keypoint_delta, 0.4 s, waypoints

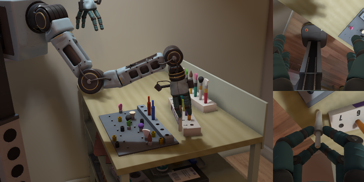R 159 487 1066, 19 98 -4, 21 0 98, 11, tips 19 -14 131, 19 14 130, -19 6 131, -19 -5 131. L -240 220 1524, 0 100 0, 78 0 -62, 112, tips 19 66 131, 19 -66 131, -19 -66 131, -19 66 131. Base. Camera 610, -2 35 94, 100 5 0

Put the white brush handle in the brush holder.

R512483599503500511497500489t500506498i500490496m500489494r500512494 L501500501500501499500501499
